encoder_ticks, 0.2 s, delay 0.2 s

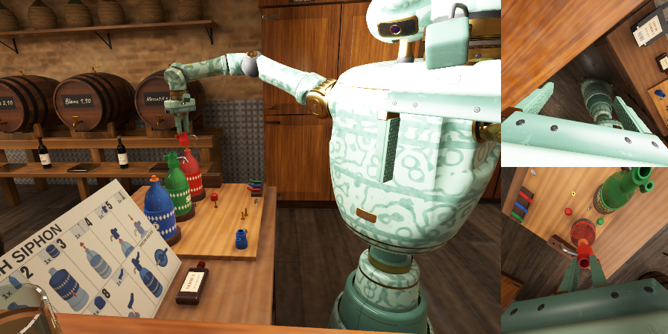R joints -17 116 -4 57 -83 97 -161, 370 -691 304, 0 0 -100, 98 18 0, 20. L joints 134 48 -109 94 157 -122 85, 465 281 409, 0 0 -100, 0 -100 0, 110. Torso joints 368. Base. Camera 775 401 531, -52 -79 -33, -83 56 -4
1849,3369,2003,2701,1100,3150,218,20,3574,2598,803,3119,3837,661,3018,110,368,0,0,2048

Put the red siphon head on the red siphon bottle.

1900,3349,1972,2775,1080,3114,284,0,3574,2598,803,3119,3837,661,3019,110,368,0,0,2048
